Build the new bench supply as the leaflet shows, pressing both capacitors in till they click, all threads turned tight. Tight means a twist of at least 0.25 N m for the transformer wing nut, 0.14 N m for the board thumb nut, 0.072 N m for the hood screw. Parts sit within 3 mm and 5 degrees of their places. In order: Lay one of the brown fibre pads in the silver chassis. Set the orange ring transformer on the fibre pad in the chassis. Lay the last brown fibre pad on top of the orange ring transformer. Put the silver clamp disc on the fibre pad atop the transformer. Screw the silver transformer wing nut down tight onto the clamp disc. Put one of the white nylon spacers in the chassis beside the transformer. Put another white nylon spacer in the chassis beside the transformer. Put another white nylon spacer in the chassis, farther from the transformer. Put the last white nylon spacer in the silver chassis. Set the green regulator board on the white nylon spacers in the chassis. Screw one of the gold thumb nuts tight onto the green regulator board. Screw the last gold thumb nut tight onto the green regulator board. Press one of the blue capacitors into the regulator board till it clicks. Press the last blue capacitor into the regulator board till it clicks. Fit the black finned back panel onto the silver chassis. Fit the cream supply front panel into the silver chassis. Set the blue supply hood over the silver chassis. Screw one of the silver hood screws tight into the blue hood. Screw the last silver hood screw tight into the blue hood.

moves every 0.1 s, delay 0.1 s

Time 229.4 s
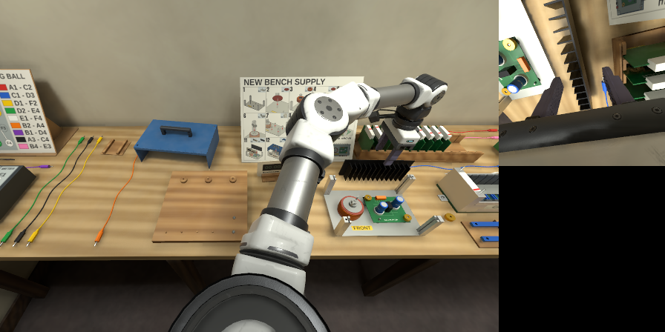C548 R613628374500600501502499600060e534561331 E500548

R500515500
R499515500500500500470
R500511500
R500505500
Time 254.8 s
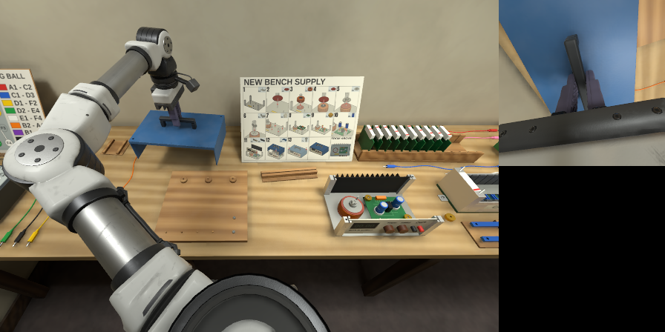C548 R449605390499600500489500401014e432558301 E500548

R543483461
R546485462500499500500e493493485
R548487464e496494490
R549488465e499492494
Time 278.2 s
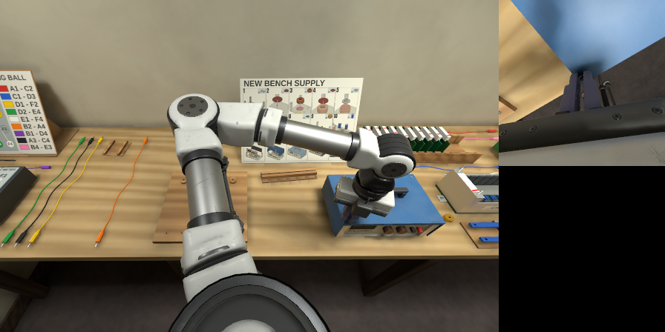C548 R567628318499600500584501445007e478564333 E500548

R500500501500557500500
R500500501499558500500
R500500501499558500500
R500500501500558500500
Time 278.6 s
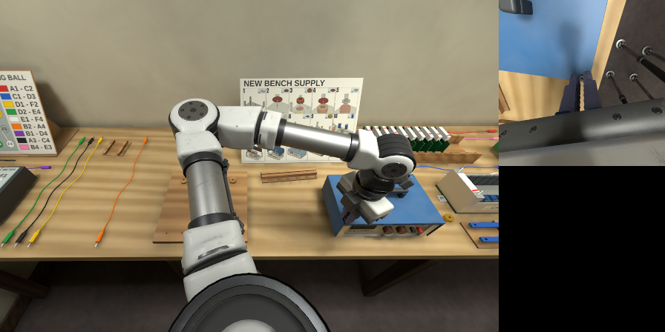C548 R567628318499600500528501404007e478566333 E500548

R500500501500558500500
R500500501500558500500e499510501
R500500501500558500500
R500500501500558500500
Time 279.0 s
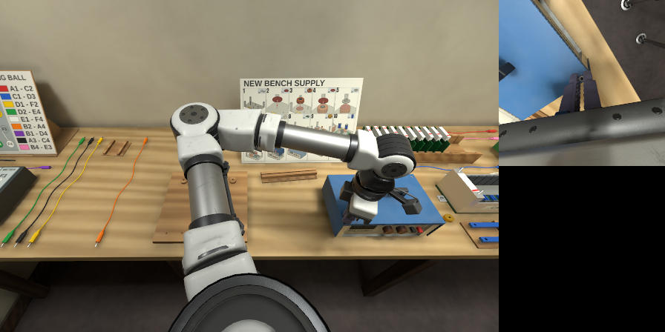C548 R567629318498600501451500413007e478568334 E500548

R500500501500557500500
R500500501500557500500
R500500501500558500500
R500500501500558500500
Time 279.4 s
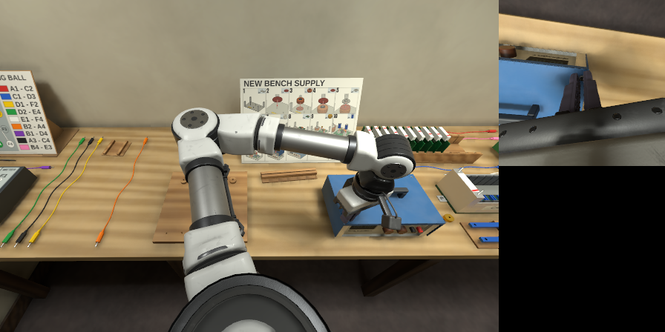C548 R567629318499600501403499475007e478571334 E500548

R500501501500558500500
R500501501500558500500
R500501501500558500500e501506500
R500500501500557500500
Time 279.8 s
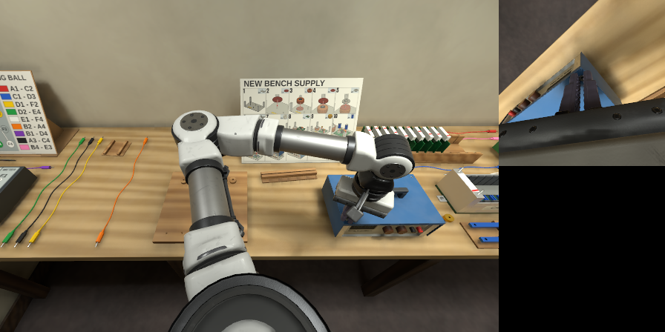C548 R567629318500600501415499553007e477572334 E500548

R500501501500557500500
R500501501500554500510
R500501501500536500509
hold
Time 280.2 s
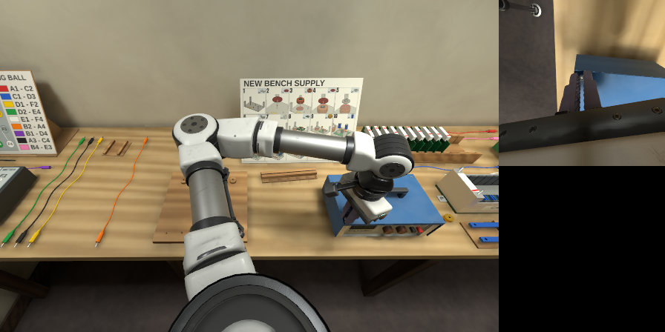C548 R567629318500600500484500599007e477574334 E500548

R500501500
R500500499500500500500
hold
hold
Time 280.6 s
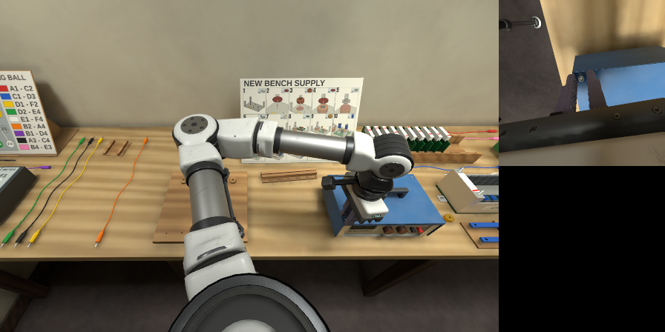C548 R567629318500600500490500599016e477574334 E500548

hold
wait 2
R500500500500478500500e501501500
R500500501501455500500
R500500500501443500500
